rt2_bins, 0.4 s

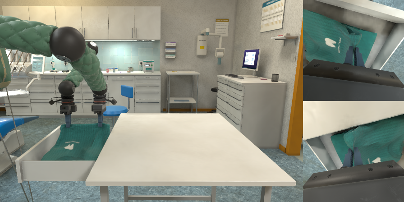R 612 168 837, 0 -7 -100, 0 -100 7, 7. L 430 168 834, 0 -7 -100, 0 100 -7, 7. Base. Camera 900 -1069 1228, 0 98 -20, 100 0 0

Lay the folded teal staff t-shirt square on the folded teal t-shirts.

0 128 150 98 128 128 128 241 128 150 98 128 129 128 240 128 128 128
